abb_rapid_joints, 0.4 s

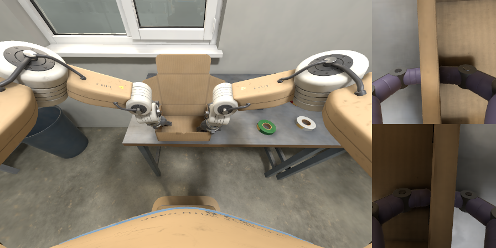R joints 95 5 -120 87 -58 -17 -99, 469 -111 3, 36 0 -93, 2 -100 1, 4, tips 0 -9 129, 0 11 130. L joints 99 7 -126 89 -51 -21 -98, 499 132 14, 46 0 -89, -1 -100 0, 5, tips 0 10 127, 0 -12 127. Torso joints 434. Base. Head 0 52. Camera 99 1 536, 62 0 -79, 0 -100 0
T_ROB_R: MoveAbsJ [95.3,4.8,-119.6,87.3,-58.3,-16.7,-98.5], vmax, fine, tool0;
T_ROB_R: g_MoveTo 3.9;
T_ROB_R: Set_thumb [0.0,-9.1,129.4];
T_ROB_R: Set_index [0.0,11.4,130.3];
T_ROB_L: MoveAbsJ [98.6,6.8,-125.7,89.4,-51.3,-20.6,-98.4], vmax, fine, tool0;
T_ROB_L: g_MoveTo 5.1;
T_ROB_L: Set_thumb [0.0,9.9,126.9];
T_ROB_L: Set_index [0.0,-11.8,127.2];
Set_torso [433.8];
Set_base [0.0,0.0,0.0];
Set_head [-0.1,52.0];

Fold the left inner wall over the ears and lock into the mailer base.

T_ROB_R: MoveAbsJ [93.7,4.5,-120.9,87.2,-56.7,-19.4,-98.6], vmax, fine, tool0;
T_ROB_R: g_MoveTo 0.0;
T_ROB_R: Set_thumb [0.0,3.1,120.3];
T_ROB_R: Set_index [0.0,-11.6,114.2];
T_ROB_L: MoveAbsJ [94.8,5.9,-124.5,85.9,-52.5,-21.8,-100.1], vmax, fine, tool0;
T_ROB_L: g_MoveTo 0.0;
T_ROB_L: Set_thumb [0.0,4.9,124.4];
T_ROB_L: Set_index [0.0,0.3,122.2];
Set_head [-0.1,51.8];
